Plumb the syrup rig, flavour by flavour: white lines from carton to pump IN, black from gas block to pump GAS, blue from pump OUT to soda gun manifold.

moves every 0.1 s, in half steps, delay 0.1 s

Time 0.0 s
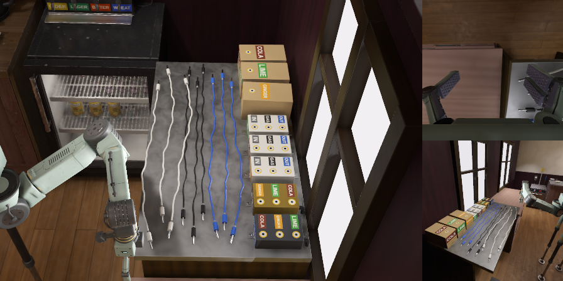C549 R448844430500600500501500600120e420803514

hold
R501500499
R510498495497502494500
R525494491491506486500e495498509
R542490487487512476500e489496514
R559480481484518468500e486494517
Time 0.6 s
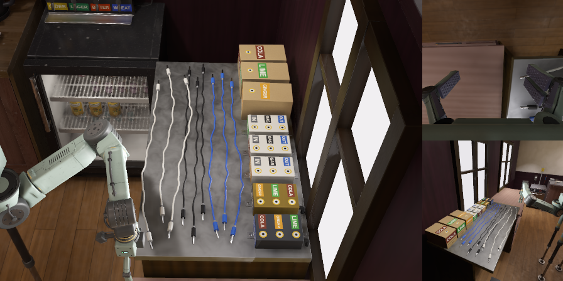C549 R451844429505600497503503600120e420803515

R573468475482522458500e484492517
R588450473481528447500e481490520
R594430473484534435500e477492528
R594408473488540425500e473490532
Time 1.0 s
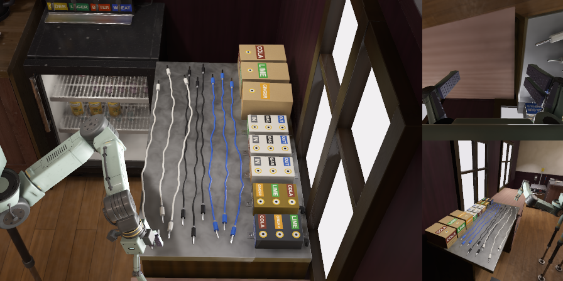C549 R466837424532593482522511597120e417801519

R590382475493546414500e468490533
R577358477501548405500e464490535
R552342477511548401500e463488534
R523330475520550395500e461490535
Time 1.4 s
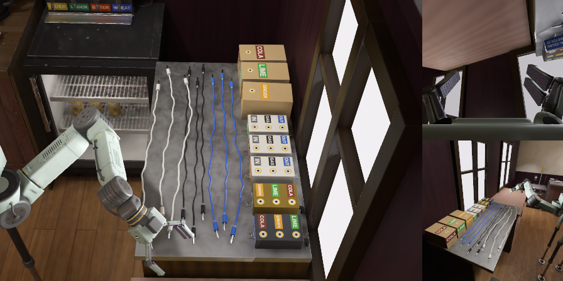C549 R485813419570560461555491583120e411799525

R492334476528548392500e461492535
R465342478536544386500e460494534
R447366483545538386500
R446392493551530388500
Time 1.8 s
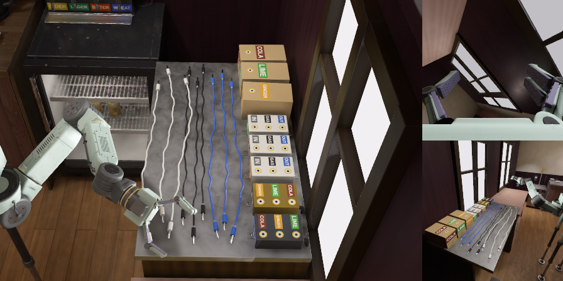C549 R485777414579508439548431554120e402795531

R462428508549516401500
R478456518546508414500e487522523
R491474524542502427500e492526520
R498486526535498437500e495526517
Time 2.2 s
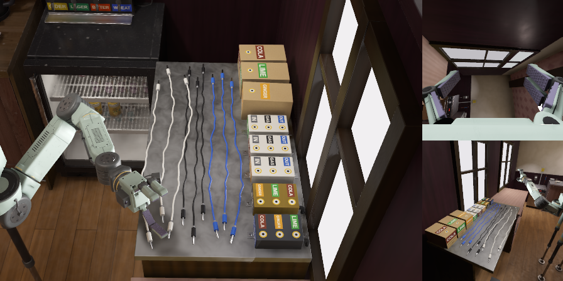C549 R476760415563480425487402516120e396797537

R499492524531498444500e495524517
R499498521527498457500e496518513
R500500517520496467500e496512510
R502500513515498476500
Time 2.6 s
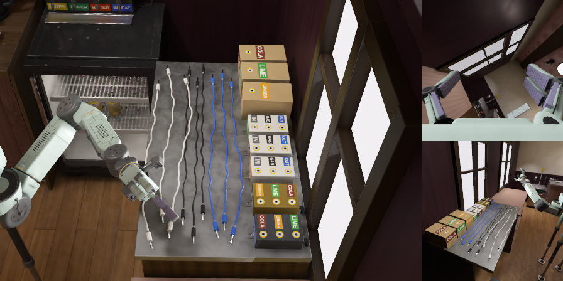C549 R476758420555474420449415492120e394801540

R502502507508498486500
hold
R500500500501500499500
hold
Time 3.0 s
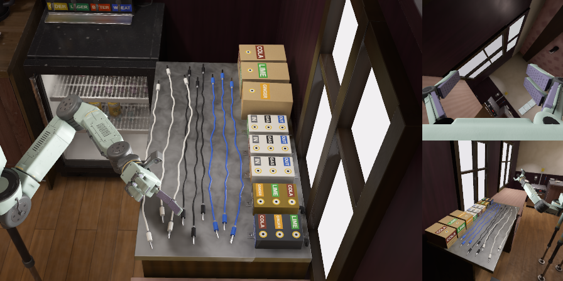C549 R476758422553473419438423485120e394802541

hold
hold
R497500500500500497500
R489500498507502490500
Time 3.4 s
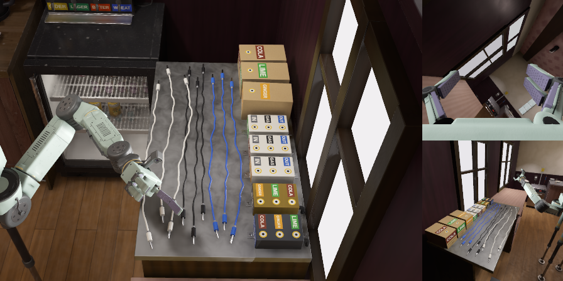C549 R476758422553474419438423485120e394802541

R477500495516504477500
R465502497524504463500
R452510496534506449500
R443520496543510436500
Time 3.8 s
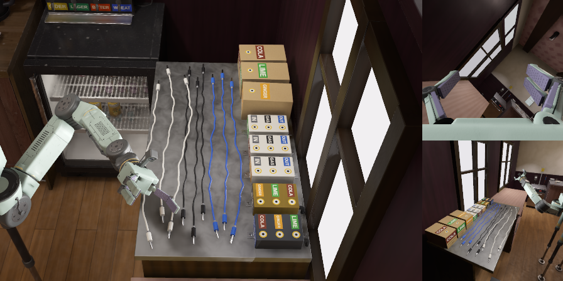C549 R470759421545475414423441477120e391802543

R438536499552512425500
R432556505561514415500e468500516
R434576515568516410500e462496517
R440598526575520406500e462498517
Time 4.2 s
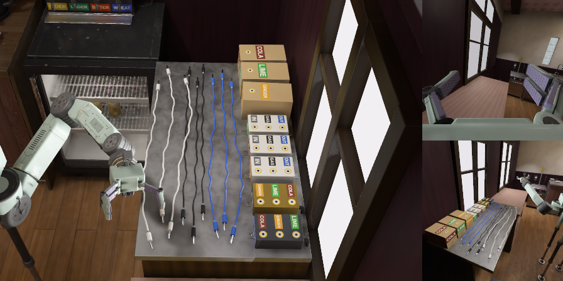C549 R458766421529489405404495472120e387803546

R452616545581524406500e462500517
R467626567584528411500e461498515
R480632591590530417500e459496514
R491632615594532424500e459498514
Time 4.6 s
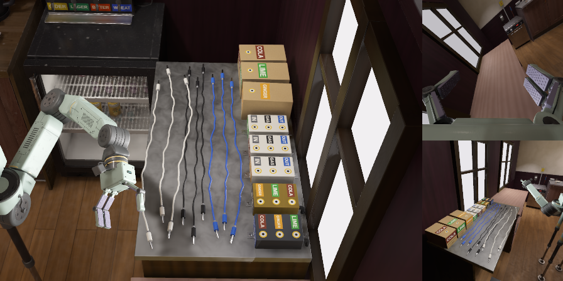C549 R447790430519530406426567506120e378803550

R500620634594534435500e461500512
R503602648595534446500e462496508
R503578651589532461500e465492505
R499560653584528472500e466490504
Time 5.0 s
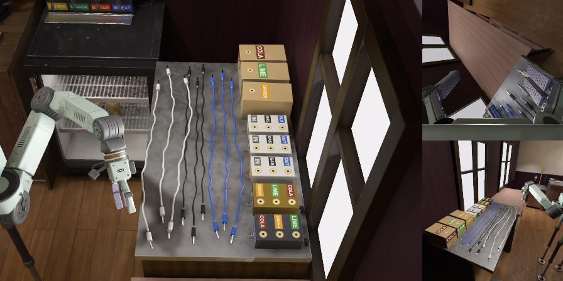C549 R446816458526574438473567569120e369804553

R494542646576522484500e469492504
R490526630566518491500e475494504
R489512608552514497500e480494501
R490506584541508500500e483494500
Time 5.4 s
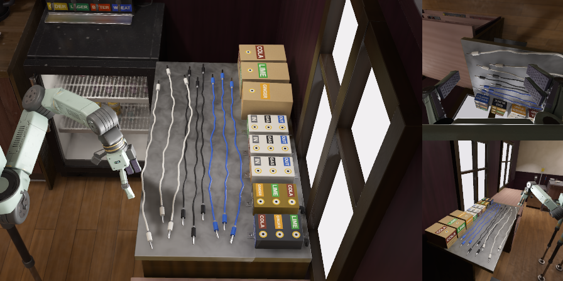C549 R445826489531593480496522597120e362804554

R492502555527504501500e490494499
R495500528516502501500e496494499
R497500509
hold
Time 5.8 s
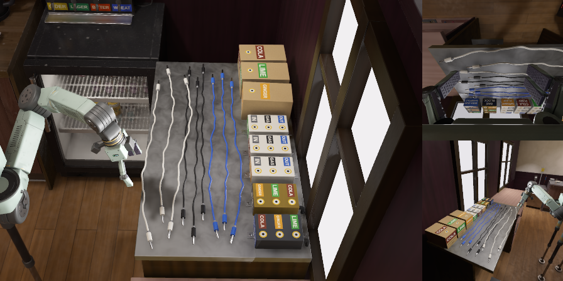C549 R444826502531595499501501600120e359804555

hold
hold
B502504500
B505510500
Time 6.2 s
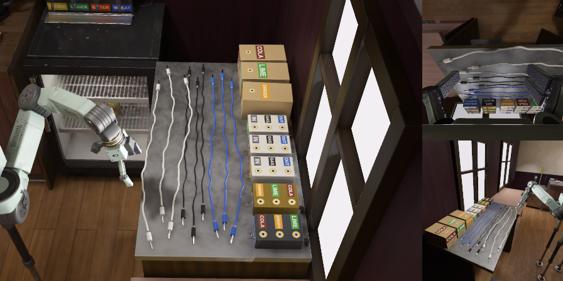C549 R443826503531595500501500600120e359803554

B509516501
B512521501
B514526501
B516531501
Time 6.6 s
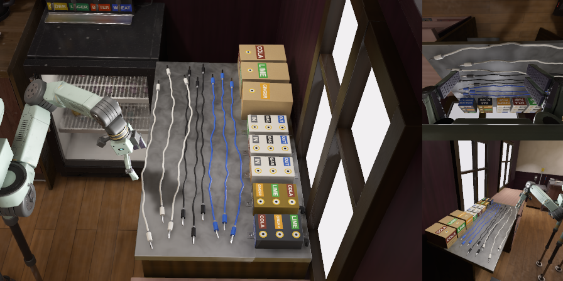C549 R448826510531595500501500600120e363803561

B518535502
B520538502
B521540502
R500500500 B522541502
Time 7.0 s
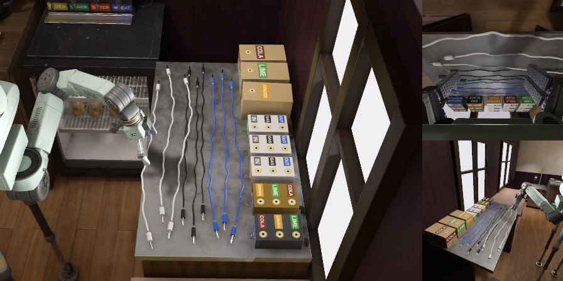C549 R456826527531595500500500600120e370803576

B522541502
B522540502
B522540502
B520538502
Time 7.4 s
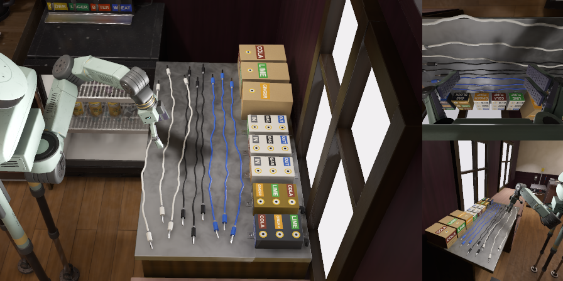C549 R466826548531595500499500600120e381803599

B518535501
B516530501
B514525501
B511520501
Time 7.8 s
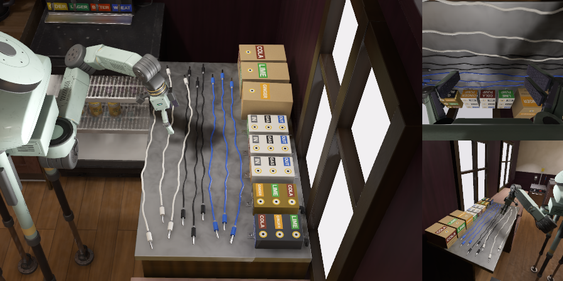C549 R473826561531595500499500600120e387803610

B508515501
B505509501
hold
hold
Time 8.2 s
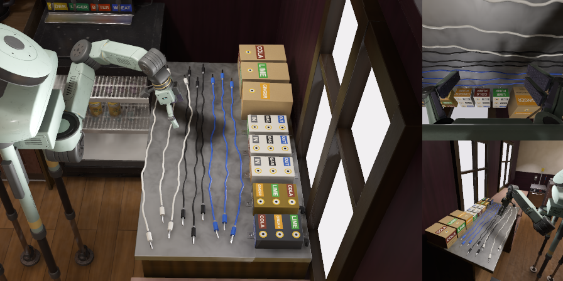C549 R476826567531595500499500600120e390803617

hold
hold
hold
R500502506500496500500
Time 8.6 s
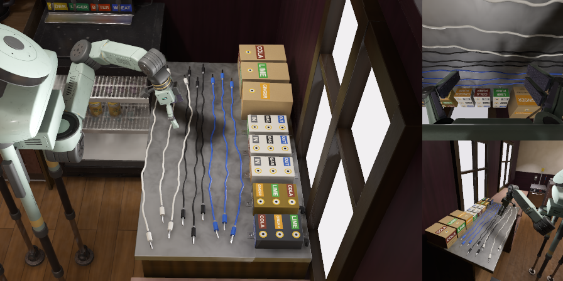C549 R476826567531595500499500600120e390803617

R500502514501490499500
R501504528501482499500
R504508539501476499500
R504510548503470497500
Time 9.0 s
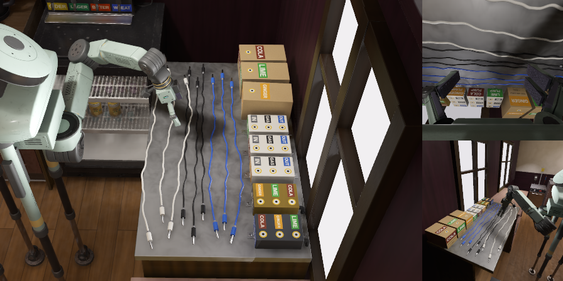C549 R476827571531595504489500599120e389803617

R503510555506464497460
R503508558504462498460
R503508558503464497460
R503508558504464496460
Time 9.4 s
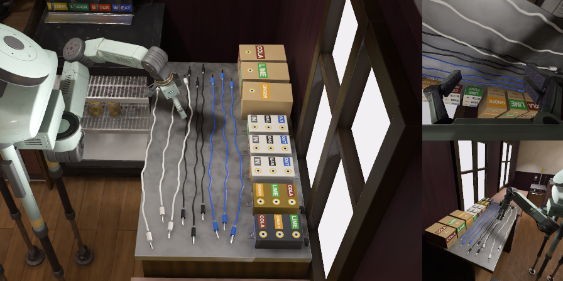C549 R477829583530594514463498593112e384801617

R502508557506464497460
R502508557504464498460
R503508555504464498460
R502508554504466496460e503502500
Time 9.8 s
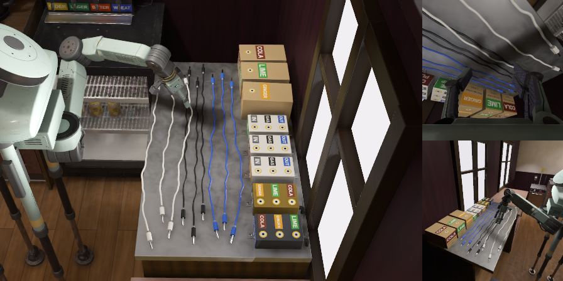C549 R477831596527593525439496579076e381799616

R502508554504466496460e507516507
R503508555503464497464e510510504
R503508555504464498500e510498498
R503508555506464497500
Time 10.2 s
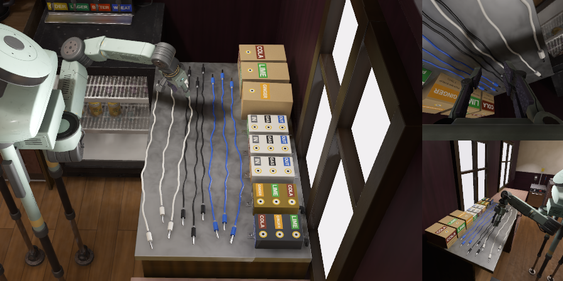C549 R478833608521592533420496560040e382800616

R502508554506464497500
R502510557506464497500
R502512557504464498500
R503512555503464497500
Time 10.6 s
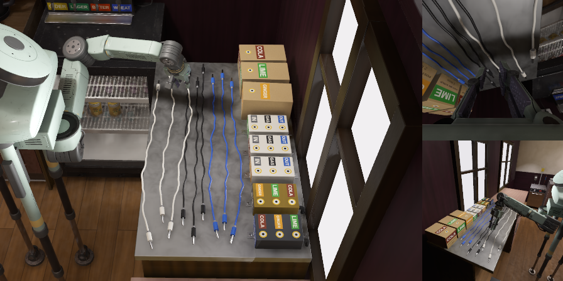C549 R478835620512590541407496537027e384799615

R504512554504464496500e523512505
R504514554506466497500e524516506
R504516554506464497500e526510502
R506518552504464498500
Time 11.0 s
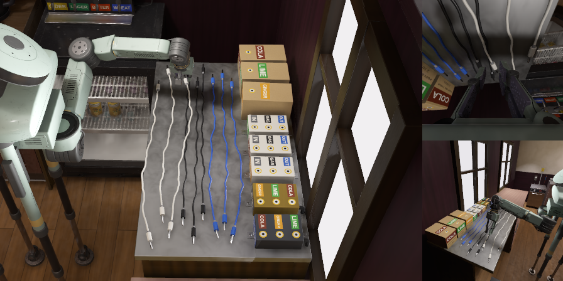C549 R479838632502589546401497510027e389800616

R506518549503466497500
R506520544504470496500
R505518535504474498500
R505514524503480500500
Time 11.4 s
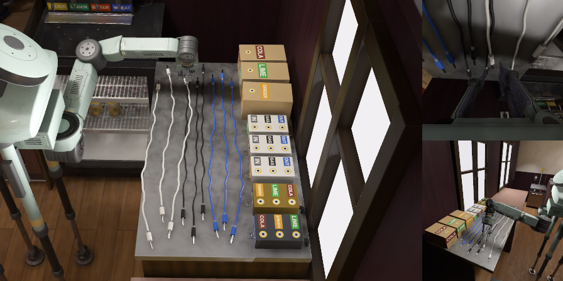C549 R480842642492588547401499485027e395802616

R503508514501488499500
R500504508
R500500503501500499500
hold
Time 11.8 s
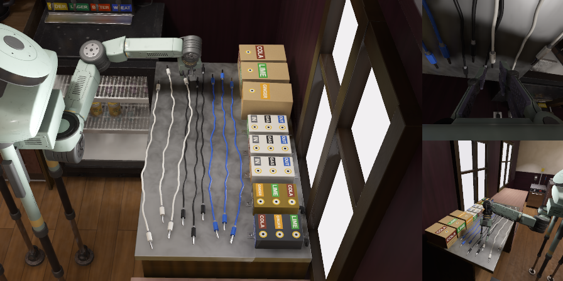C549 R481844645489588547403500477027e398803616

hold
R500508500499500501500
R500520500496500504500
R500534500495502506500
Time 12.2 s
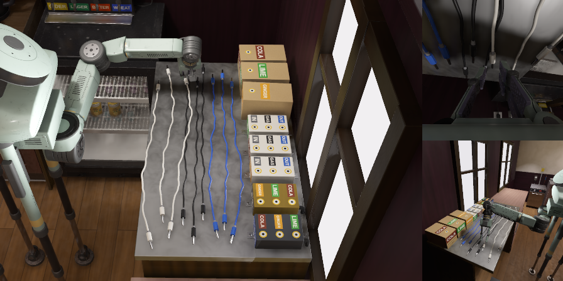C549 R481845645489588547403499478027e398803616

R501542501493502507500
R501538501495502506500
R501530499496502504500
R500520500
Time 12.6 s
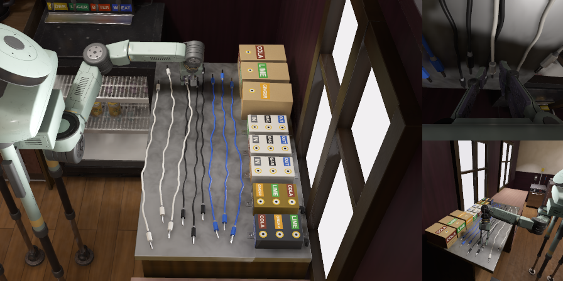C549 R481853645485589543402494479027e400807617

R500510500
hold
hold
R500500500500500500474
hold
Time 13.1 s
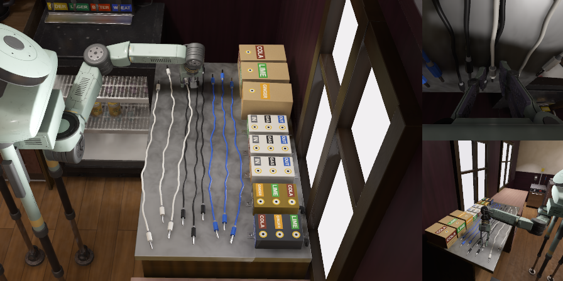C549 R481855645485589542402493479027e400808617

hold
hold
hold
hold
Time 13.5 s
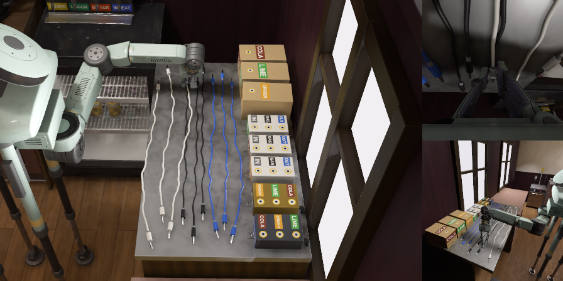C549 R481855645485589543402493479017e400808617

hold
hold
hold
hold
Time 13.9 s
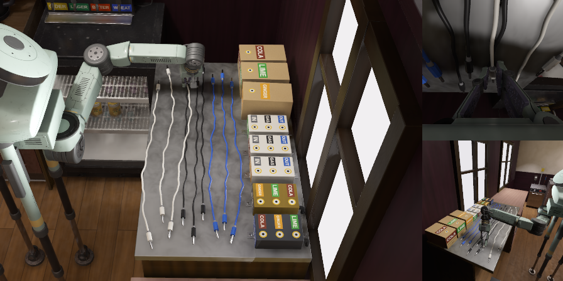C549 R481855645485589542402493479014e400808617

R500494500499498499500
R501486499497498497500
R501476496494496495500
R503466491490494490500
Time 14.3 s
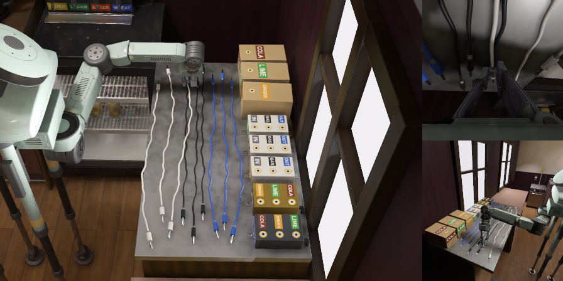C549 R481853645486590541403494478014e400807617

R508460488484490485500
R511456488478486482500
R515456490475484479500
R521456489475484477500
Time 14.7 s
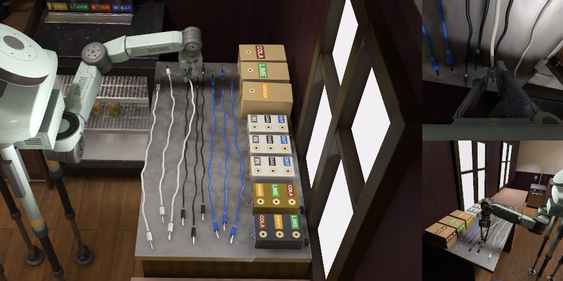C549 R483844642493596527405502470014e399806617

R525458494475484477500
R528458496475484477500
R531458499475486477500
R533460500477486478500
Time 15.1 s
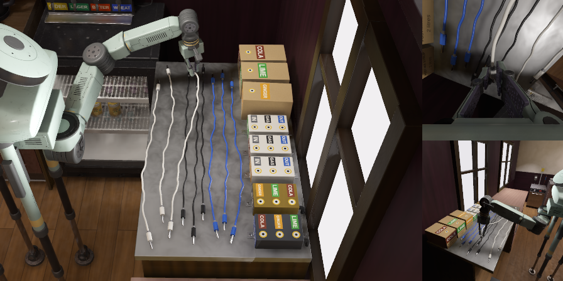C549 R489834641509599509410511458014e401806616

R533462503477484478500
R537462505475484477500
R538464506475484477500
R541466506475484477500
